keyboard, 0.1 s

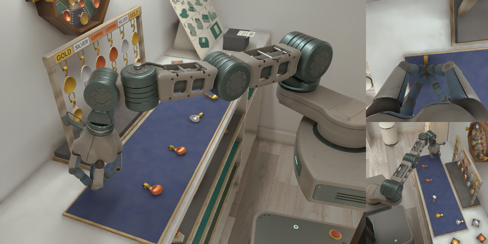R -232 567 577, -24 97 0, 93 23 29, 11, tips 0 -16 157, 15 0 156, 0 15 157, -15 0 157. Base. Camera 631, -1 57 82, 100 2 0

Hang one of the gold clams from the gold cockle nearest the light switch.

> a1 r6 w22 i4 j6 x11 thumb 0 1 -1 index -2 0 -1 middle 0 -2 -2 ring 2 0 -2
